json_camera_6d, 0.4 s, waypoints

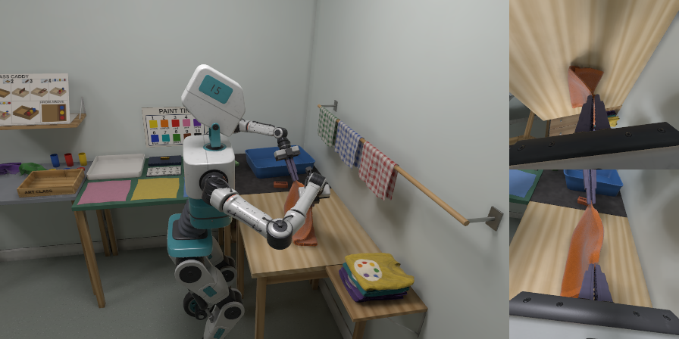R 261 158 1614, 6 42 90, 99 -11 -2, 3. L 214 49 1838, 29 95 -15, 94 -24 25, 5. Base. Camera 1024, 2 -90 -44
{"right": {"position": [0.261, 0.158, 1.614], "rotation": [-0.087, -0.900, 0.427, 0.994, -0.105, -0.019], "gripper": 0.003}, "left": {"position": [0.214, 0.049, 1.838], "rotation": [-0.203, 0.215, 0.955, 0.936, -0.245, 0.254], "gripper": 0.005}, "base": [0.000, 0.000, 0.000]}

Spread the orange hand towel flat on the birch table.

{"right": {"position": [0.234, 0.106, 1.578], "rotation": [-0.155, -0.911, 0.383, 0.980, -0.191, -0.056], "gripper": 0.000}, "left": {"position": [0.186, -0.004, 1.802], "rotation": [-0.132, 0.249, 0.959, 0.922, -0.324, 0.211], "gripper": 0.007}, "base": [0.000, 0.000, 0.000]}
